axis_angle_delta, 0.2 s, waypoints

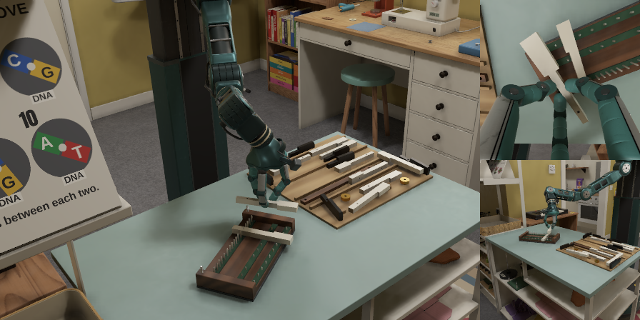R 590 -249 109, 3 -7 -100, -41 -91 5, 13, tips 0 -14 151, 14 8 152, -11 7 152. Base. Camera 1479 -984 836, -71 53 -47, 62 78 -6

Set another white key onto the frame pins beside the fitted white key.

position: 0.5 -0.9 -2.4; rotation: -0.01 -0.15 -0.99 7.6; gripper: 0.0; thumb: 0.0 0.2 -0.1; index: -0.6 -0.4 -0.3; middle: 0.3 -0.2 -0.2
